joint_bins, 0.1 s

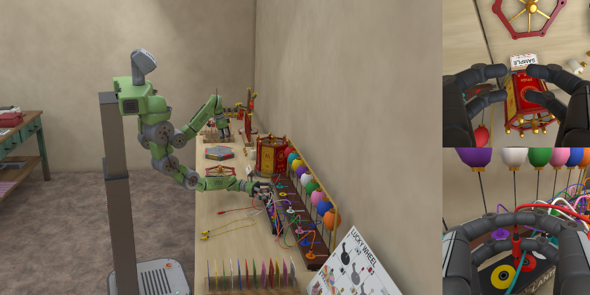R joints -21 9 26 40 58 86 -8, 652 -229 84, 65 -76 3, -76 -65 -1, 0, tips 18 -6 130, 18 5 131, -18 10 128, -18 -11 128. L joints 6 -1 71 66 104 165 -11, 562 248 233, 29 3 -96, 33 94 13, 21, tips 19 18 131, 18 -18 131, -18 -19 131, -18 19 131. Torso joints 648. Base. Camera -169 -1919 1019, 29 89 -34, 95 -31 0

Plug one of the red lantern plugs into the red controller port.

128 124 131 131 129 128 126 0 128 128 128 128 128 128 128 128 128 128 128 128 128 128 128 128 128 128 128 42 128 128 128 128 128 128 128 128 128 128 128 128 128 128 128 128
